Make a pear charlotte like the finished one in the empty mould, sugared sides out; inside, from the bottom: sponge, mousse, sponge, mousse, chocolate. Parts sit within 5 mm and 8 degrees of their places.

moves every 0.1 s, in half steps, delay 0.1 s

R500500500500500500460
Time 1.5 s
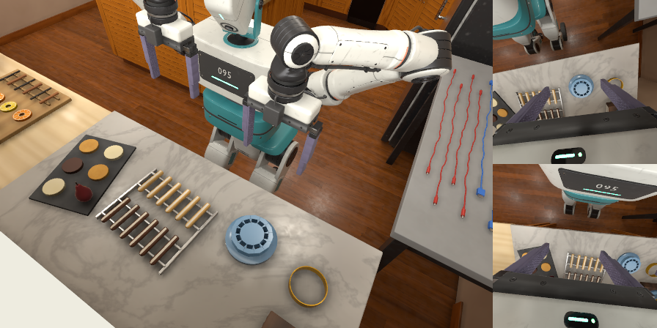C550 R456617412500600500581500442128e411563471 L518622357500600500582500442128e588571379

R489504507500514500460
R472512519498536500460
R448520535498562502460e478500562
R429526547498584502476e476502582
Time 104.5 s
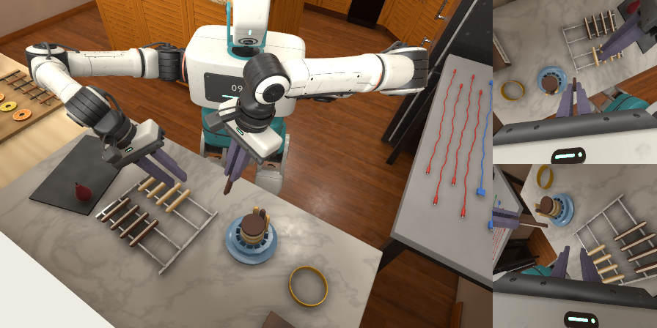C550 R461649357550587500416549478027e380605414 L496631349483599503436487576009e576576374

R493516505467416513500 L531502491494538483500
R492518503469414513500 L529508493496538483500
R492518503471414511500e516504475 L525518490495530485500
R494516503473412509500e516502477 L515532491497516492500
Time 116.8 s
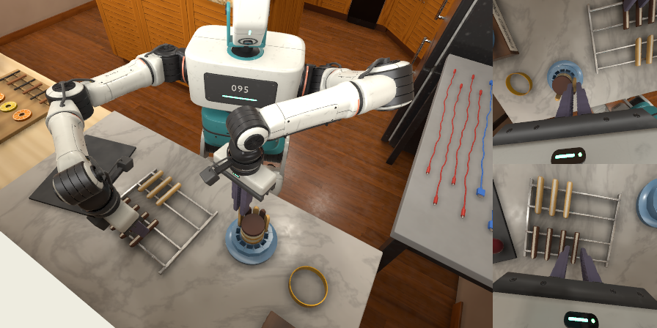C550 R437671336513598517580500439027e396616392 L501652340500600500424500566009e570581369

hold
hold
R504520504 L502500500
R509540509 L504502500
R507542509 L504506500
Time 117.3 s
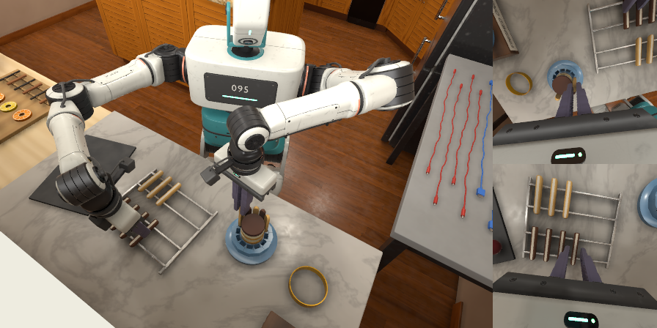C550 R437674337513598517580500439027e396617392 L501652340500600500424500566009e571581369

R506530505 L502508500
R502518502 L500510500
L500510500
R500500500 L500508500
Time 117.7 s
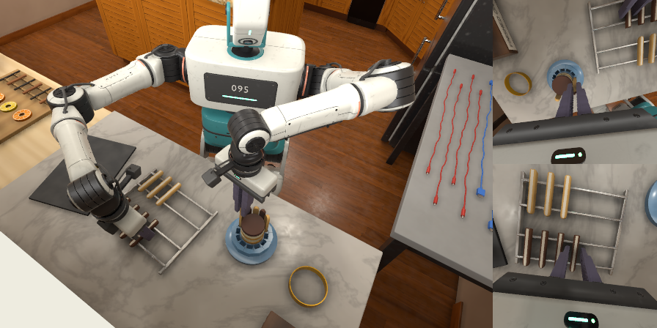C550 R438680337513598517579500439027e395620392 L502654340500600500424500566009e571582369

hold
hold
hold
R500500500500500500483 L500508500
L500516500
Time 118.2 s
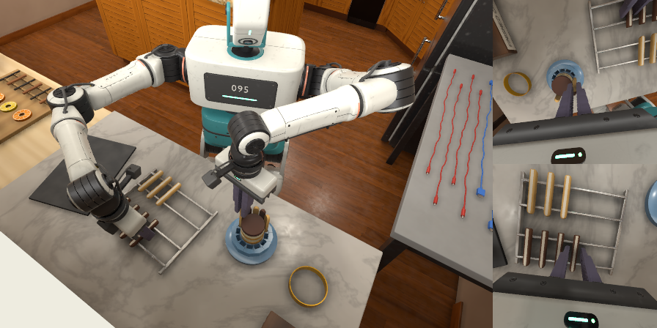C550 R438680337513598517579500439027e395620392 L502655340500600500424500566009e571582368

L500518500
L500514500
hold
L500502500
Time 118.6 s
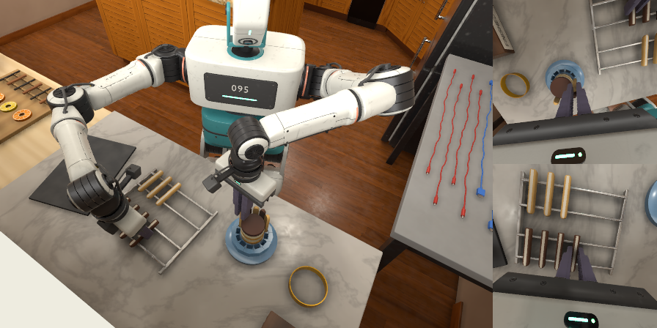C550 R438680337513598516579500439015e395620392 L502658340500600500424500565009e571583368

hold
R500500500500500500496
hold
hold
L500500500500500500508
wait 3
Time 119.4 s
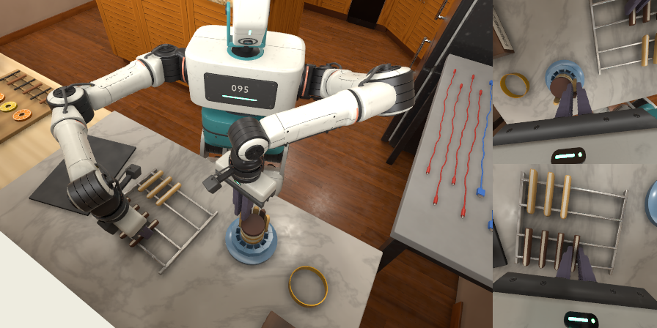C550 R438680337513598516579500439014e395620392 L502659340500600500424500565017e571583367

hold
hold
R498484500 L500496500
R498456498 L500492500
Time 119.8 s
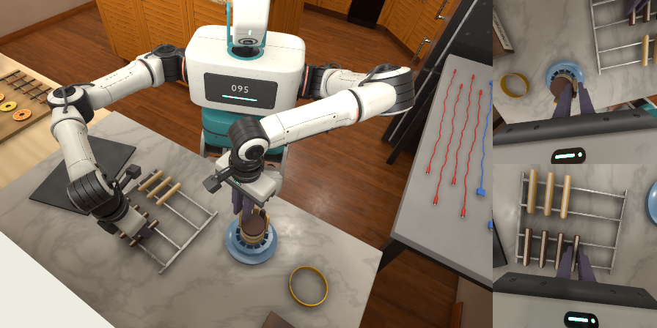C550 R438680338513598517579500439014e395620392 L502659340500600500424500565017e571583367

R504434498500518500500 L500486500
R512424503504548498500e497464508 L500482502
R517436508508574497500e491466513 L500476502
R523462512512588497500 L498472500
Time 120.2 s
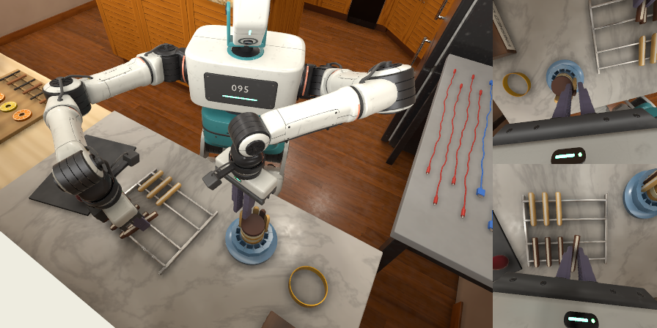C550 R440665338517597514562501422014e395614393 L502655340500600500424500566017e571582368

R529482515515594495500 L494468501500496502500
R529484513517596494500 L489464505501492506500
R529484513521596492500 L485462511503488510500
R529484513525596490500 L479464514505484515500
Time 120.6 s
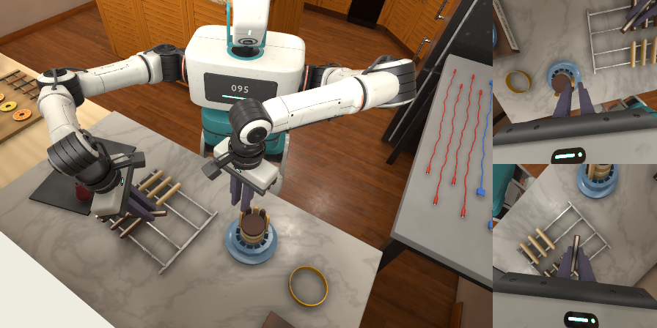C550 R446660341529595509496511401014e390612398 L500648341496600500422497562017e571580370

R529484515527594489500e477490528 L472466515506480519500
R529484515529594487500 L470466515506478519500e515488511
R527482515533592487500 L470468517506478519500
R527482513538590486500 L470468517508478519500
